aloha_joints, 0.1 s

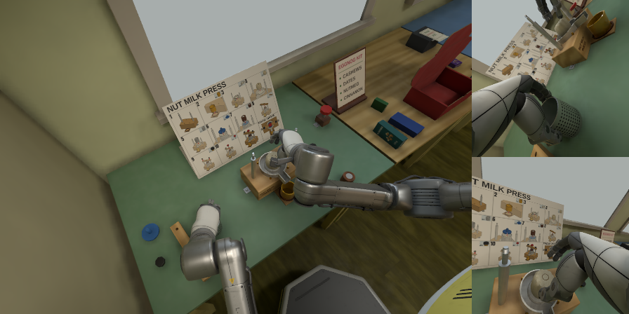R joints 24 2 -52 99 -29 -93 91, 593 28 156, 33 16 -93, 83 -52 21, 68, tips 12 9 134, 26 93 135, 7 93 136, -11 43 71. L joints -8 22 -8 119 25 -58 -26, 518 318 59, 29 13 -95, -79 58 -17, 61, tips 12 -9 134, 26 -86 136, 7 -87 135, -11 -43 66. Torso joints 887. Base. Camera 238 307 789, 53 -20 -83, -46 -89 -7
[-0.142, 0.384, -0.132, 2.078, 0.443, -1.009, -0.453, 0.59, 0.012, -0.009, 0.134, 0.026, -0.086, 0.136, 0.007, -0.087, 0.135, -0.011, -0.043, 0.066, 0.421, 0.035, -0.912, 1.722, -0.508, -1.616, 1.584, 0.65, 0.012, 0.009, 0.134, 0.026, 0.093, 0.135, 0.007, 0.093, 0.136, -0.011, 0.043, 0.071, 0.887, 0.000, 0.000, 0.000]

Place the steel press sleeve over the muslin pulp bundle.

[-0.142, 0.383, -0.131, 2.078, 0.444, -1.007, -0.454, 0.45, 0.013, -0.030, 0.132, 0.024, -0.075, 0.134, 0.007, -0.076, 0.133, -0.011, -0.044, 0.063, 0.421, 0.035, -0.913, 1.722, -0.508, -1.616, 1.584, 0.66, 0.012, 0.009, 0.134, 0.026, 0.093, 0.135, 0.007, 0.093, 0.136, -0.011, 0.043, 0.071, 0.887, 0.000, 0.000, 0.000]
